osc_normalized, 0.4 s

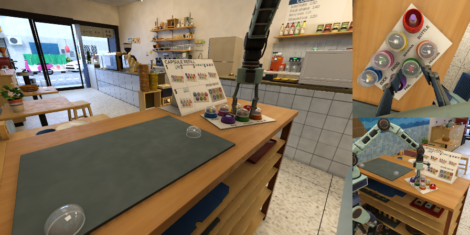R 440 -380 55, 0 -1 -100, -85 -53 0, 61. Base. Camera 135 304 272, 69 -63 -35, -67 -74 1

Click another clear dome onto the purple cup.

[-0.003, 0.101, 0.206, 0.000, 0.000, 0.041, 0.05, 0.000, 0.000, 0.000]
